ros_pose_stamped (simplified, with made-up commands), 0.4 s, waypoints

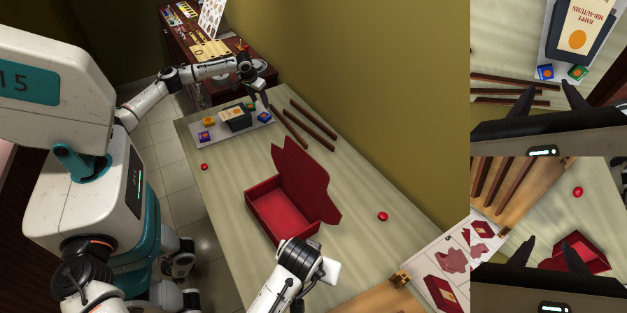R 562 -272 171, 32 23 -92, -75 66 -10, 70. L 634 511 123, 28 17 -94, -53 85 0, 69. Base. Camera 382 -484 874, 6 67 -74, 97 -21 -11
right_pose: {position: {x: 0.5618, y: -0.2722, z: 0.1715}, orientation: {x: -0.413, y: 0.888, z: 0.036, w: 0.199}}
right_gripper: {position: 0.0700}
left_pose: {position: {x: 0.6343, y: 0.5113, z: 0.1230}, orientation: {x: -0.270, y: 0.948, z: 0.046, w: 0.161}}
left_gripper: {position: 0.0691}
base: {forward: 0.0000, left: 0.0000, turn_left: 0.000}

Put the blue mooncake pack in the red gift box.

right_pose: {position: {x: 0.5618, y: -0.2723, z: 0.1711}, orientation: {x: -0.413, y: 0.888, z: 0.036, w: 0.199}}
left_pose: {position: {x: 0.6488, y: 0.5121, z: 0.0751}, orientation: {x: -0.282, y: 0.943, z: 0.048, w: 0.169}}
base: {forward: -0.0001, left: 0.0000, turn_left: 0.000}
